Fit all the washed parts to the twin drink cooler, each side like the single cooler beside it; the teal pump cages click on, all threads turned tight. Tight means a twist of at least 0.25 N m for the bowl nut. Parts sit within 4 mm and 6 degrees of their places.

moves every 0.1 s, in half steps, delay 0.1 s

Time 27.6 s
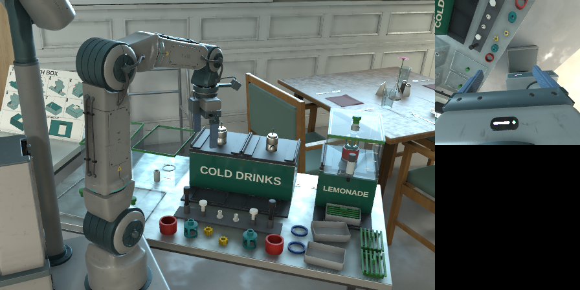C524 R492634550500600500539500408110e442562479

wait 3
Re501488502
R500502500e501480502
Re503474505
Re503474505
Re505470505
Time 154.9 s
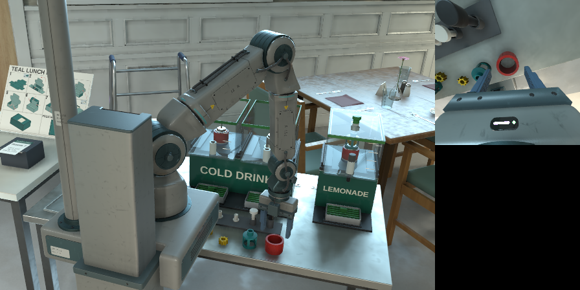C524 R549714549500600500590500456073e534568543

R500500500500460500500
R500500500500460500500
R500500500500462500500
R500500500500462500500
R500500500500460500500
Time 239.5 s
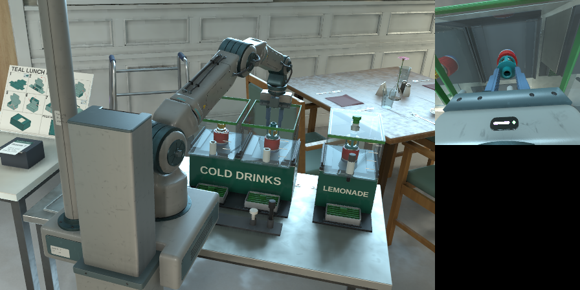C524 R556663648500600500596500472033e513580575

R500490500
R501470498
R492452490
R481446476
R465448453
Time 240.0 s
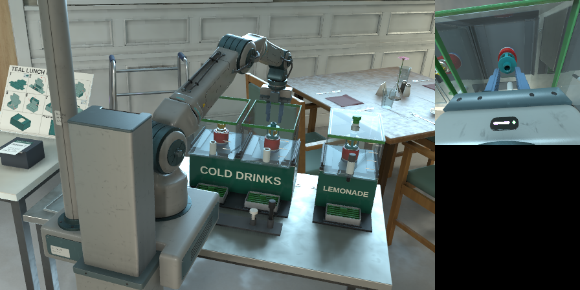C524 R554654645500600500596500472033e511574572

R448450432
R435454418e463390428
R430458413
R432466413500500500503
R428474412
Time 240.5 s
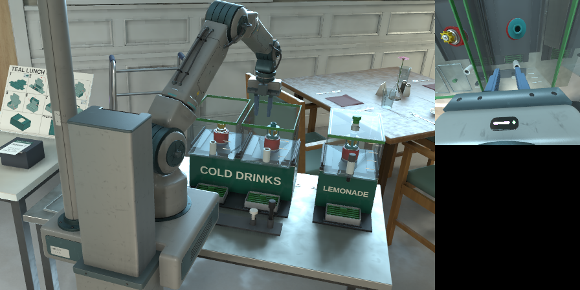C524 R539644626501600500596500472036e502548555

R426488412
R424508413
R426530420
R429550427
R433566432
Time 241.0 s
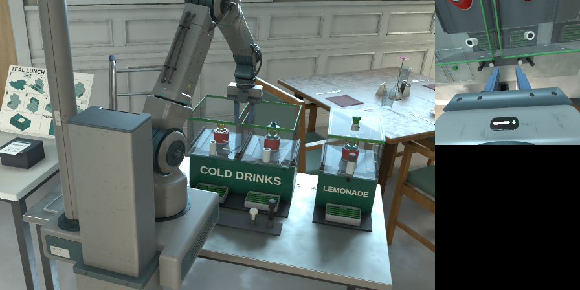C524 R521648605501600501596500472036e491535542

R436576437
R439580442
R440582445
R442584445
R442584445
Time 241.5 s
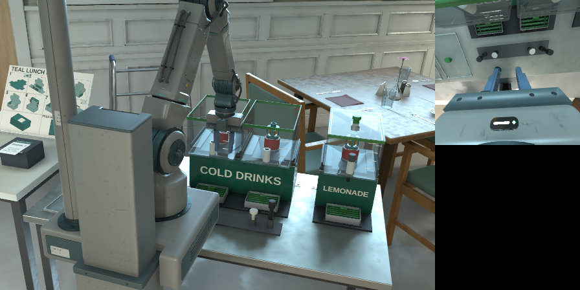C524 R505668590500600500596500472036e488536545

R442584447
R440584445
R442584445
R442586447
R445588450
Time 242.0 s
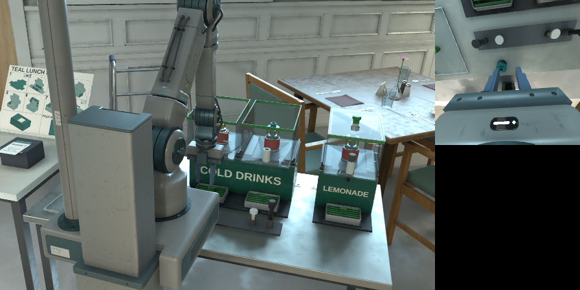C524 R490690577500600500596500472036e485545560

R450592455
R462584465
R477570477499500502500
R490546489
R497522497
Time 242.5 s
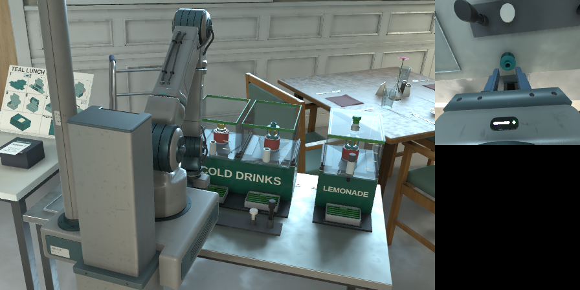C524 R482709569500600500596500472036e482563578

hold
hold
hold
hold
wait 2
R502512501
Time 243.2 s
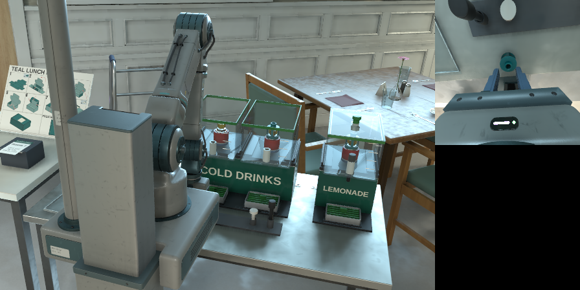C524 R482710569500600500596500472036e482563578

R502526499
R502534499
R502534499
R502530501
R501526498
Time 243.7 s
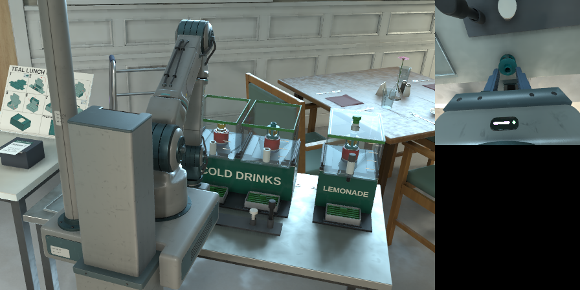C524 R482717569500600500596500472036e483571583

R500516500
hold
hold
R500500500500500500464
hold
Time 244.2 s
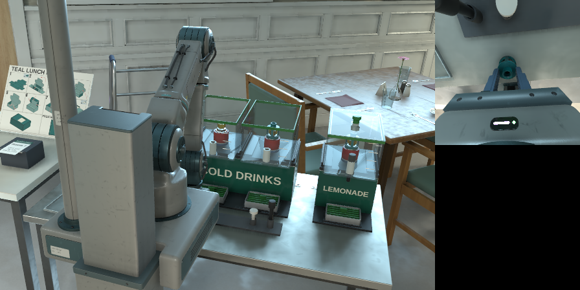C524 R482719569500600500596500472036e483574584

hold
hold
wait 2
R500476500
R501448502
R503418511
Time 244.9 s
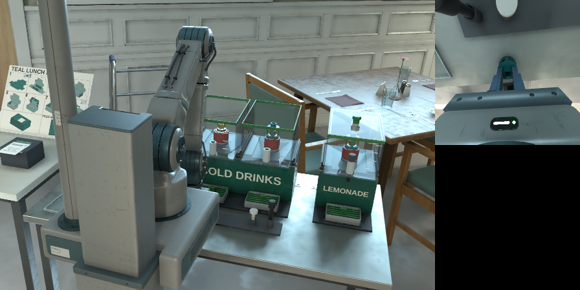C524 R482716569500600500596500472020e483568582

R506400522
R511392536
R513394545
R515396552
R516398556
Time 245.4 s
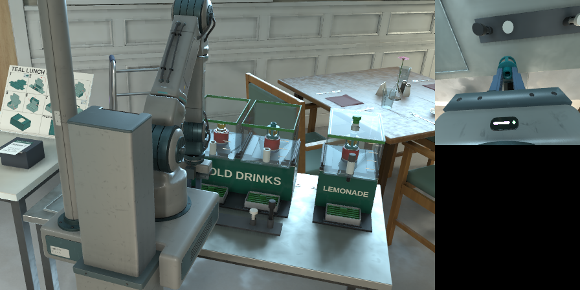C524 R484691577500600500596500472020e481544560

R516400556
R515400558
R515400558
R515400558
R517400559
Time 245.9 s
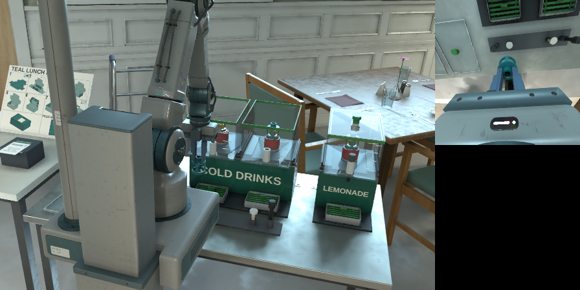C524 R488665591500600500596500472020e479532542

R517400559
R517402560
R518408565
R521416576
R525428585
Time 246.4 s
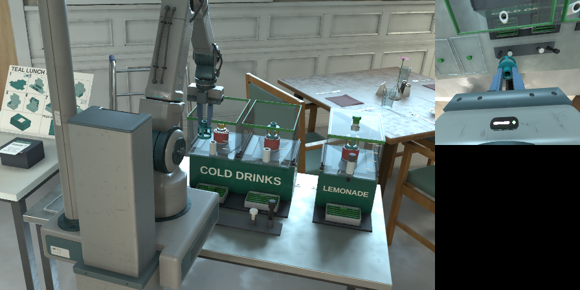C524 R493640607499600500596501472020e477530538

R528452597
R530478605
R531504610
R530522612
R531534608
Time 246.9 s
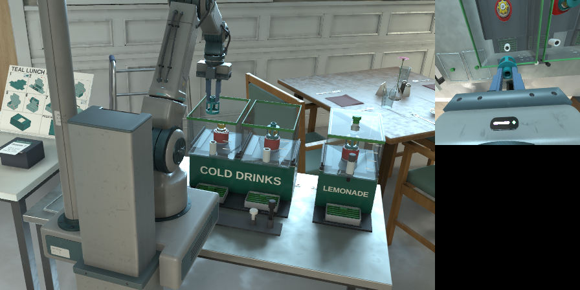C524 R501634635499600499596500472020e483541556

R531542608
R528548603
R526552596
R520552572
R513546543
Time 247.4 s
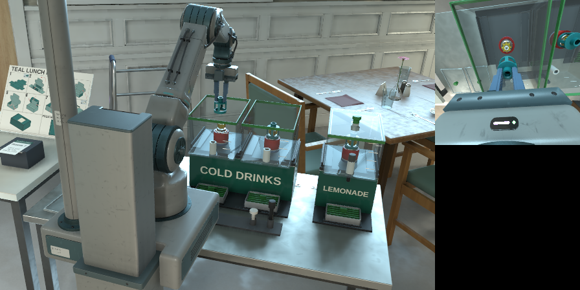C524 R507644658500600499596500472020e488564577

R506528518
hold
hold
hold
hold
hold
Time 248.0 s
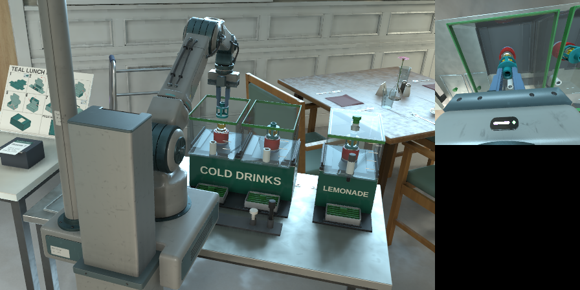C524 R508649662500600500596500472020e489567579

hold
R500516500
R498530499
R498536499
R500530500
R500526500
R500524500
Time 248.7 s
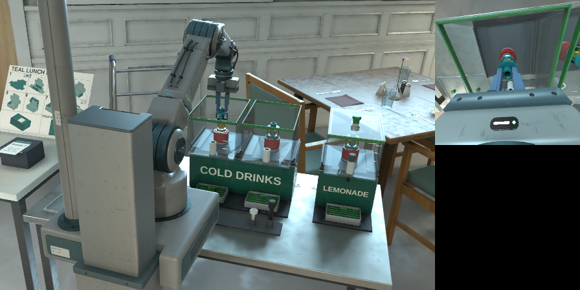C524 R508656662500600500596500472020e489570581

R500524500
R500524500
R500526500
R500524500
R500516500
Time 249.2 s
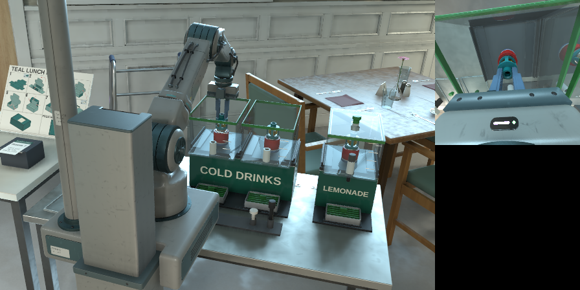C524 R508662662500600500596500472020e489572582

hold
hold
R500512500
R500522500
R500532500
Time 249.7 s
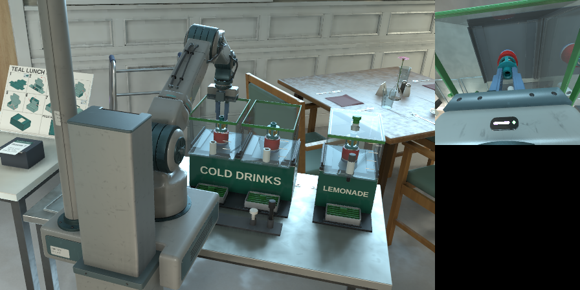C524 R508663662500600500596500472020e489572582

R500542500
hold
hold
R500530500
R500520500
R500512500
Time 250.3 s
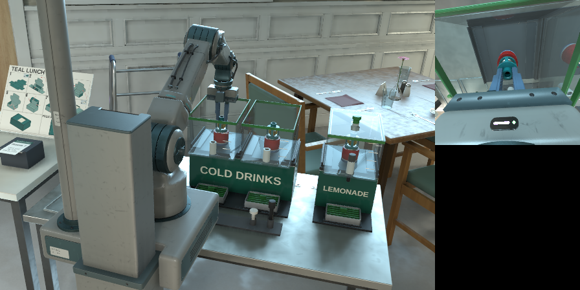C524 R508664662500600501596500472020e489572582

R500504500
hold
R500502500
hold
hold
R500500500
R500496500
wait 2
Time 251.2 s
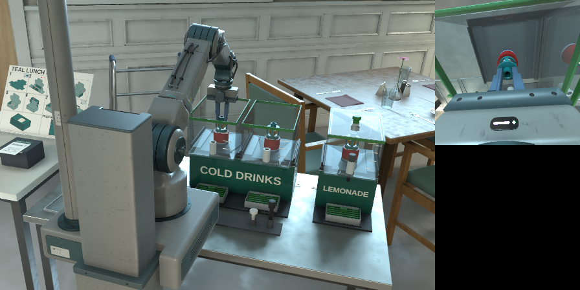C524 R508664662500600500596500472020e489572582

R500496500498500499513
hold
hold
R500500500499500502500
R500490500
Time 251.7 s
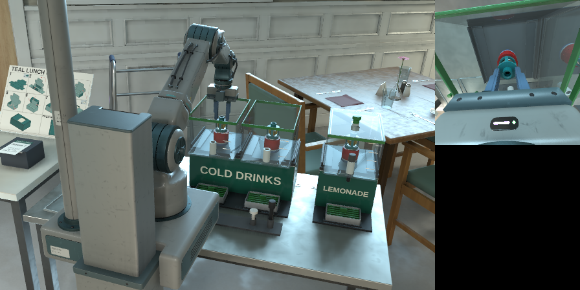C524 R508663662500600500596500472033e489572582

R501470498
R497454489
R491450471500504500500
R486454443500506500500
R479454416500510500500
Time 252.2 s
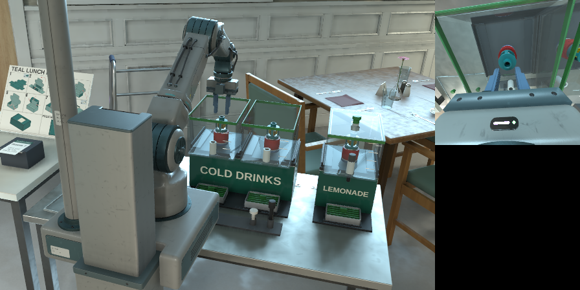C524 R507654656500600500596500470033e488563576

R476456398500512500500
R473456393498514499500
R473462391498514499509
R471468391498516499500
R473488391500518500500
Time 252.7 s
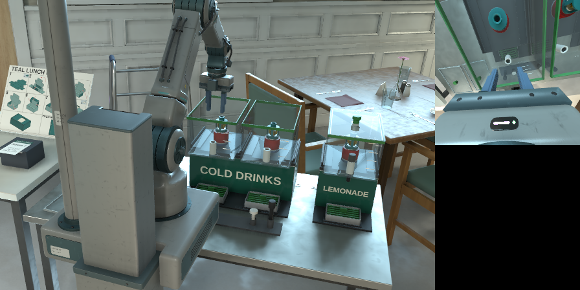C524 R500643630500600500591500459042e481541555

R476514398499520502500
R479548409498520501500
R482576427498520499500
R486596443498520499500
R490606454500518500500
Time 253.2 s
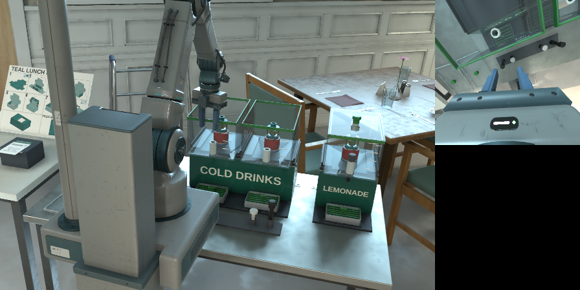C524 R495656609500600500583500444042e478535548

R492610461499518502500
R493612465500516500500
R494612467500516500500
R494612467500514500500
R494612469500512500500
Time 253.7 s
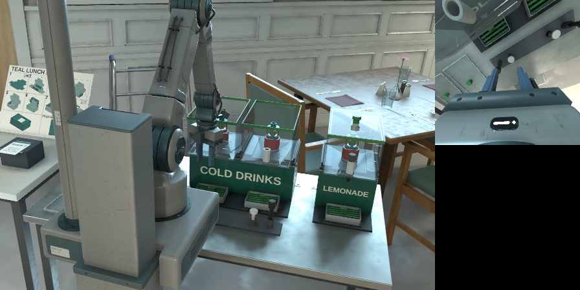C524 R493685599500600500574500432042e482546563

R493612473500512500500
R495600480
R497578489500504500500
R499548496
hold
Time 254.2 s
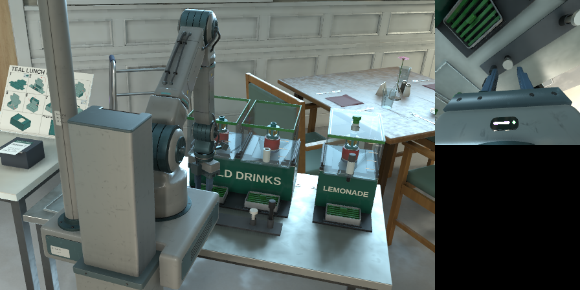C524 R492707595500600499570500428042e486562577

R501504498
hold
hold
hold
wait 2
R500520500
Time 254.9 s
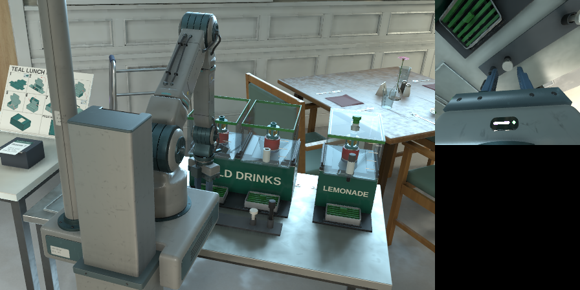C524 R492708595500600500570500428042e486563577

R500538500
R500548500
R499542502
R500526500
hold
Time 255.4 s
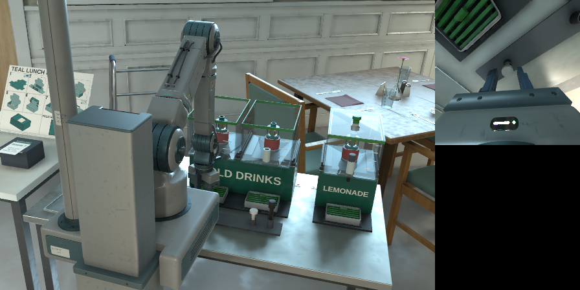C524 R492717595500600499570500428042e487571582

hold
R500498500502500501460
R500500500500500500460
R500500500500500500473
hold
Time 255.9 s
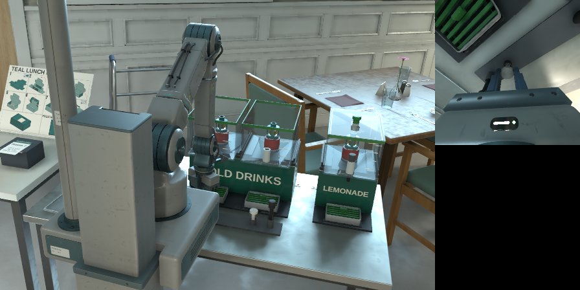C524 R492717595500600500570500428026e488571582

hold
hold
R500476500
R500452500
R502424501
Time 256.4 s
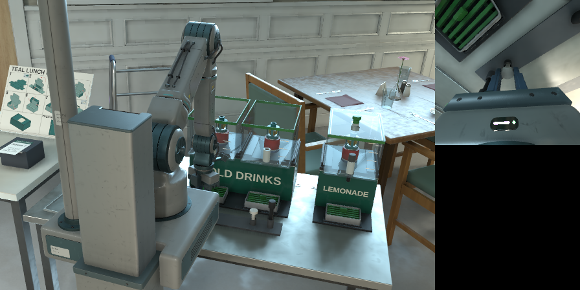C524 R492713595500600500570500428026e487567579

R501408502
R502396509500498500500
R502390515500494500500
R506390522498490499500e486428430
R507390529498488499500e488438430
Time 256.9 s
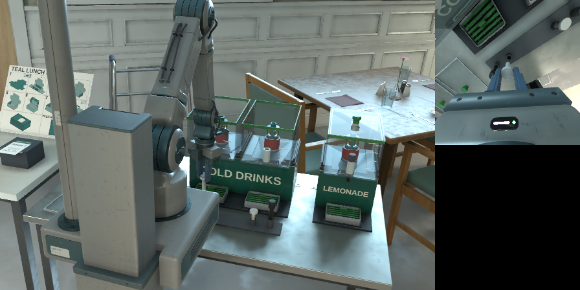C524 R492687598500600500572500431026e482547564

R508392531500488500500
R506390533500488500500
R508390533500486500500
R508392533500484500500
R507394535500484500500
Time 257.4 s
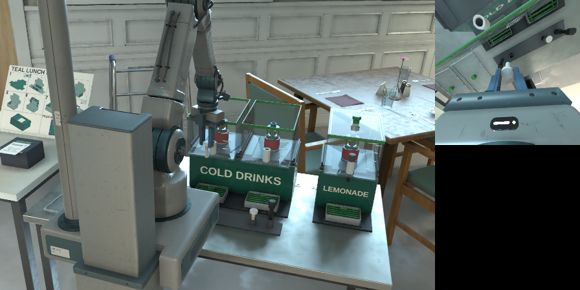C524 R494659606500600500580500440026e479535548

R509394538500484500500
R511398544500484500500
R512404555500482500500
R516426571500482500500
R520452586500480500500
